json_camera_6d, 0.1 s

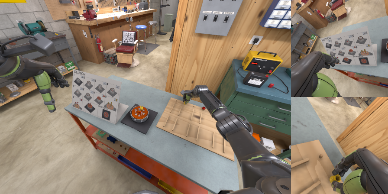R 321 34 875, 1 74 67, -4 -67 74, 12, tips 15 32 124, 25 57 126, 7 62 125, -10 40 66, -21 39 60. L -277 -8 350, 0 74 67, 22 65 -72, 96, tips 15 12 123, 21 -106 124, 4 -106 125, -13 -107 122, -28 -104 102. Base. Camera 657, 0 -74 -67
{"right": {"position": [0.321, 0.034, 0.875], "rotation": [-0.999, 0.034, -0.024, -0.041, -0.674, 0.737], "gripper": 0.012, "thumb": [0.015, 0.032, 0.124], "index": [0.025, 0.057, 0.126], "middle": [0.007, 0.062, 0.125], "ring": [-0.010, 0.040, 0.066], "little": [-0.021, 0.039, 0.060]}, "left": {"position": [-0.277, -0.008, 0.350], "rotation": [0.975, -0.153, 0.162, 0.223, 0.655, -0.722], "gripper": 0.096, "thumb": [0.015, 0.012, 0.123], "index": [0.021, -0.106, 0.124], "middle": [0.004, -0.106, 0.125], "ring": [-0.013, -0.107, 0.122], "little": [-0.028, -0.104, 0.102]}, "base": [0.000, 0.000, 0.000]}

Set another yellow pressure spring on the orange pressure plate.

{"right": {"position": [0.321, 0.035, 0.876], "rotation": [-0.999, 0.035, -0.024, -0.041, -0.674, 0.738], "gripper": 0.000, "thumb": [0.016, 0.038, 0.122], "index": [0.024, 0.055, 0.124], "middle": [0.006, 0.055, 0.123], "ring": [-0.010, 0.040, 0.063], "little": [-0.020, 0.039, 0.057]}, "left": {"position": [-0.277, -0.008, 0.350], "rotation": [0.975, -0.154, 0.162, 0.223, 0.655, -0.722], "gripper": 0.096, "thumb": [0.015, 0.012, 0.123], "index": [0.021, -0.106, 0.124], "middle": [0.004, -0.106, 0.125], "ring": [-0.013, -0.107, 0.122], "little": [-0.028, -0.104, 0.102]}, "base": [0.000, 0.000, 0.000]}
